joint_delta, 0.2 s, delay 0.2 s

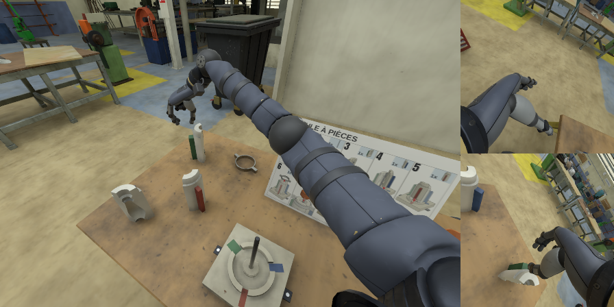R joints 84 9 -51 43 78 -78 -44, 716 -54 220, 12 -3 -99, 35 94 1, 34, tips 15 22 124, 23 71 125, 6 71 126, -10 40 66, -22 39 60. L joints -25 52 77 136 70 -101 98, 342 489 279, 67 -40 -62, -27 -91 30, 96, tips 15 12 123, 21 -106 124, 4 -106 125, -13 -107 122, -28 -104 102. Torso joints 639. Base. Head -19 41. Camera 130 -27 558, 71 -25 -66, -33 -94 0

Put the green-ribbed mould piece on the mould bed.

R472548493551488560357499t500500500i500500500m500500500r500500500l500500500 L500501500500500500500500
